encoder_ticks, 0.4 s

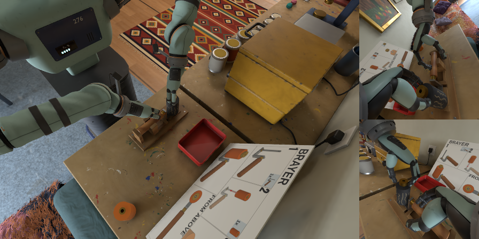R joints 94 51 -85 118 -132 47 -100, 434 41 99, -27 46 -84, 92 38 -9, 40, tips 13 13 104, 18 65 105, 4 65 105. L joints 134 67 -133 124 88 -19 42, 456 130 118, -1 0 -100, -66 75 1, 34, tips 13 -16 104, 18 -63 105, 3 -63 105. Torso joints 221. Base. Camera 735 -134 644, -32 36 -88, 70 71 4
3120,2624,1078,3394,551,2582,916,40,13,13,104,18,65,105,4,65,105,3569,2809,535,3461,3045,1827,2524,34,13,-16,104,18,-63,105,3,-63,105,221,0,0,2048

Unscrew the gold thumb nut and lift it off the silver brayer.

3121,2626,1079,3396,552,2582,916,40,13,13,104,18,65,105,4,65,105,3350,2875,798,3366,3541,1638,1837,34,13,-15,104,18,-62,105,4,-63,105,221,0,0,2048
